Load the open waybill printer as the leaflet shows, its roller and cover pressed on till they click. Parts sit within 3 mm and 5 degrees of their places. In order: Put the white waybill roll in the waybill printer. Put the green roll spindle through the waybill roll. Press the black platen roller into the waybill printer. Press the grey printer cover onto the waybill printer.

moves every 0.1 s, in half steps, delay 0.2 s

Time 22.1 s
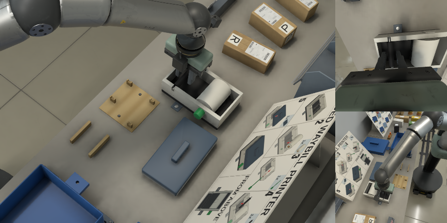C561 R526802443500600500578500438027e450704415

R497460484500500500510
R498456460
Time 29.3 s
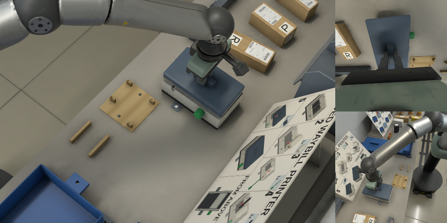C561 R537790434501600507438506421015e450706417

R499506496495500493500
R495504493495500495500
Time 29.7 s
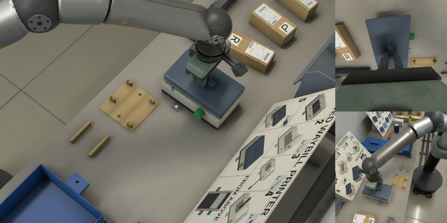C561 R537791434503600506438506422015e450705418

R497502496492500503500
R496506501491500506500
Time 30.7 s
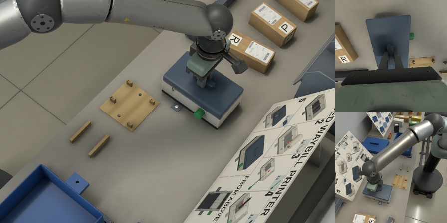C561 R537792434501600500438500422015e451709420

R500498500
R500494500
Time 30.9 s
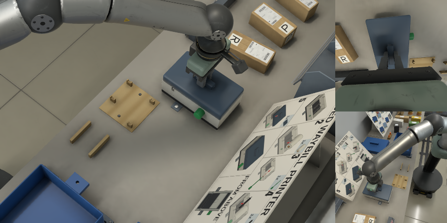C561 R537792434501600500438500422015e451709420

hold
hold
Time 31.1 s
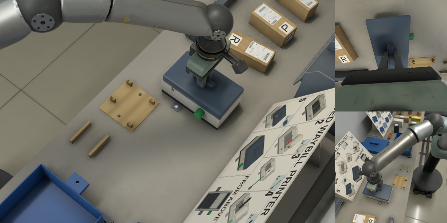C561 R537792434501600500438500422015e450708420

R500494500498500502513
hold
hold
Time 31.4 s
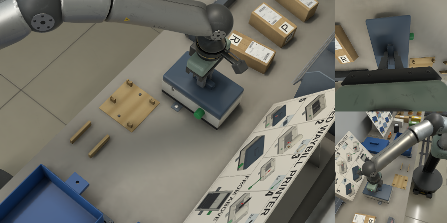C561 R537792434501600500438500422015e450708420

R500502500500500500500
R500488500
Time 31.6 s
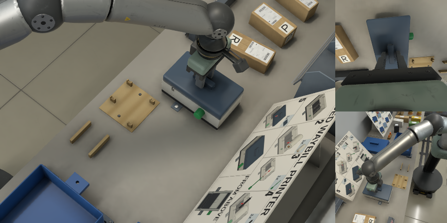C561 R537791434500600499438500422028e451709420

R500466500
R489442498500500500540
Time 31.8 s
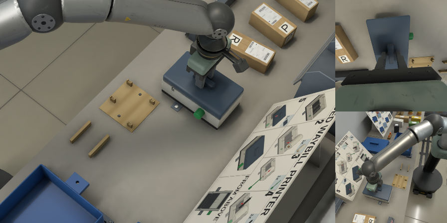C561 R537791434500600499438499422028e451709420

R468422493500500500540
R453412487500500500537
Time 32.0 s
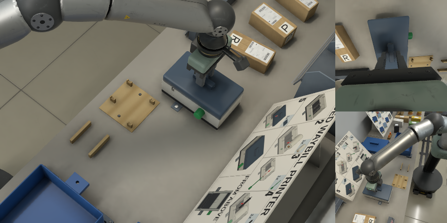C561 R537788434500600500438500422028e450707420

R443418485
R449436486
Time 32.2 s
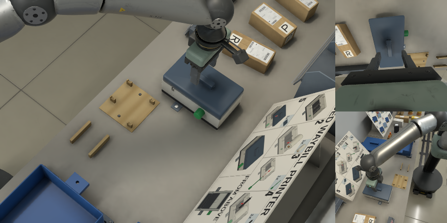C561 R535782434500600500438500422058e446700420

R462456490
R481478493
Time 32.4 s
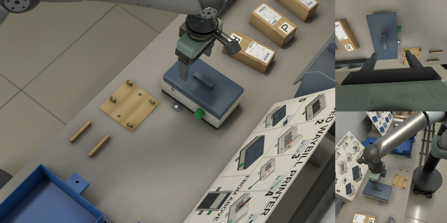C561 R529772432500600500438500422080e440691419

R493492497
hold
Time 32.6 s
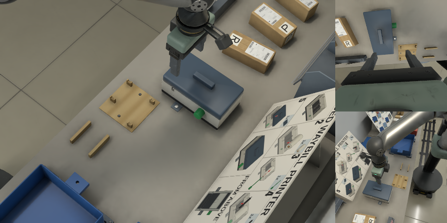C561 R523765431500600500438500422080e436685418

hold
hold
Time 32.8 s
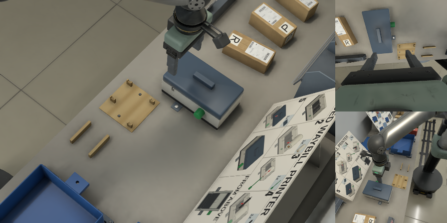C561 R522764430500600500438500422080e435684418

hold
hold
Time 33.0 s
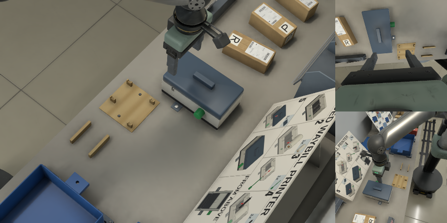C561 R522764430500600500438500422080e435684418

hold
hold
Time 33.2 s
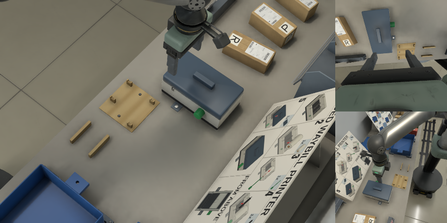C561 R522764430500600499438500422080e435684418

hold
hold
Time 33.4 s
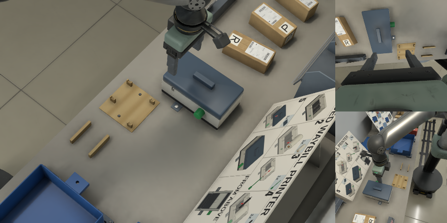C561 R522764430500600499438500422080e435684418

hold
hold
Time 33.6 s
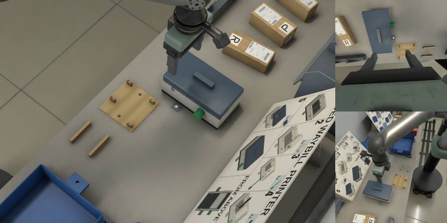C561 R522764430500600499438500422080e435684418

done
